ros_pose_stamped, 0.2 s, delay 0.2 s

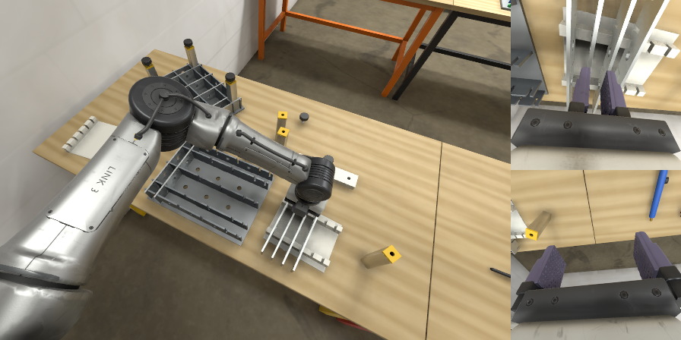R 481 -450 310, 0 0 -100, 0 -100 0, 94. L 473 -8 108, 0 1 -100, -10 -99 -1, 18. Base. Head 23 60. Camera 221 26 703, 46 19 -87, 39 -92 0
right_pose: {position: {x: 0.4805, y: -0.4496, z: 0.3099}, orientation: {x: 1.000, y: 0.001, z: 0.000, w: 0.001}}
right_gripper: {position: 0.0940}
left_pose: {position: {x: 0.4733, y: -0.0075, z: 0.1082}, orientation: {x: -0.999, y: 0.052, z: 0.000, w: 0.003}}
left_gripper: {position: 0.0179}
base: {forward: 0.0000, left: 0.0000, turn_left: 0.000}
head: {pan: 0.401, tilt: 1.051}

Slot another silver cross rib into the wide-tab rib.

right_pose: {position: {x: 0.4802, y: -0.4498, z: 0.3102}, orientation: {x: 1.000, y: 0.001, z: 0.000, w: 0.000}}
left_pose: {position: {x: 0.4684, y: -0.0721, z: 0.1085}, orientation: {x: -0.998, y: 0.059, z: -0.001, w: -0.001}}
